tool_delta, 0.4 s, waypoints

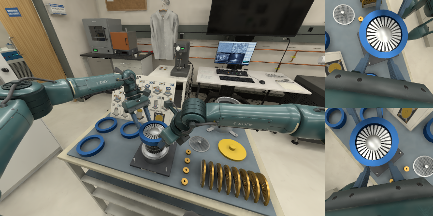R 16 378 324, -31 90 32, 72 0 70, 53. L -84 376 427, 30 90 -32, -72 -1 -70, 52. Base. Head 11 34. Camera 548, 0 57 82, 100 0 0

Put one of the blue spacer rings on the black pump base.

R487499543500504499498 L489498547500503501498 B500500500
